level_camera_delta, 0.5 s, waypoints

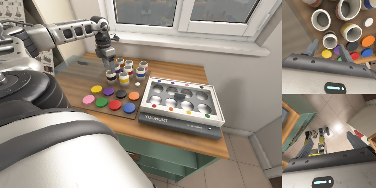R 395 161 -100, 0 100 0, 70 0 -72, 110. L -176 339 539, 0 100 0, 66 0 -75, 68. Base. Head 46 45. Camera 446, 0 71 70, 100 0 0

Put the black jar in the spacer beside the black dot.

R500500500 L502542495 B500500500
